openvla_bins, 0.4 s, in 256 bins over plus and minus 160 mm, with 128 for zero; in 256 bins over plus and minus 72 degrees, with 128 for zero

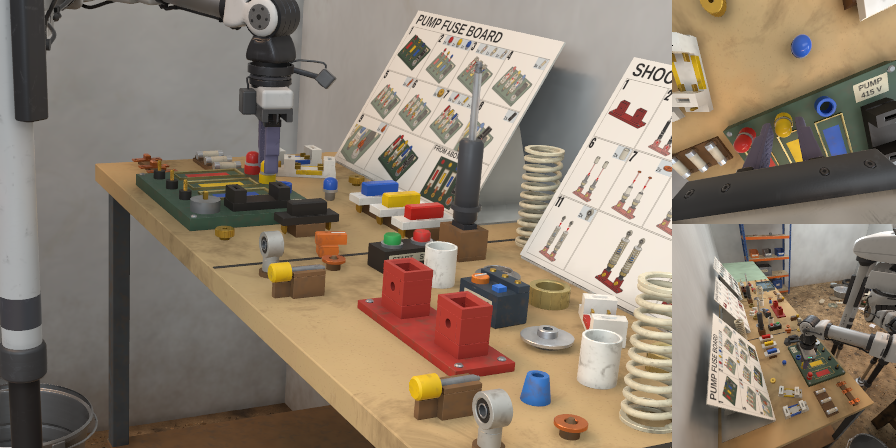R -104 -95 1720, -4 96 28, 27 28 -92, 32. Base. Camera 1208, 6 -96 -28

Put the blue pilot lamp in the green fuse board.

128 117 125 128 128 128 73 128 128 128
